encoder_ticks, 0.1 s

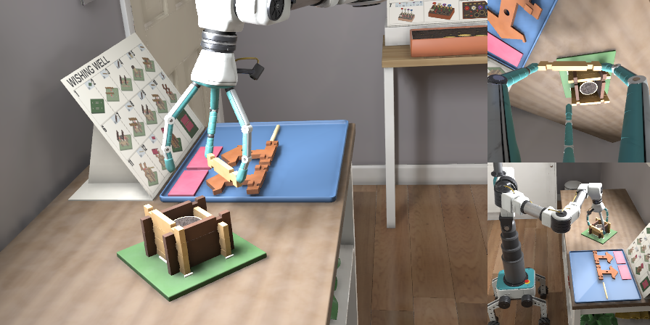R joints 87 43 -84 111 79 -81 -29, 625 -110 932, 20 15 -97, -14 98 12, 129, tips 0 -74 200, 66 40 200, -53 31 201. Torso joints 330. Base. Camera 315 948 1383, 20 -90 -38, -98 -18 -10
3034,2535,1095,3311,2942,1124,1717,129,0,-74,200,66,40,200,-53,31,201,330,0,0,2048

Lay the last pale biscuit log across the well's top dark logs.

3040,2444,1088,3257,2942,1131,1695,114,0,-64,201,55,28,201,-53,31,201,331,0,0,2048
